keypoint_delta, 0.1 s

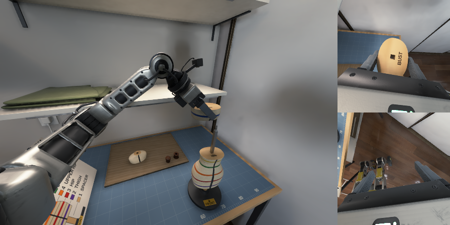R 414 244 -32, 0 100 0, 88 0 -47, 110. L 127 151 358, 71 70 12, 16 1 -99, 75. Base. Head 28 24. Camera 1305, 0 41 91, 100 0 0

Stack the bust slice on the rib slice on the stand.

R500500500 L523503484498500509502500489 E500501
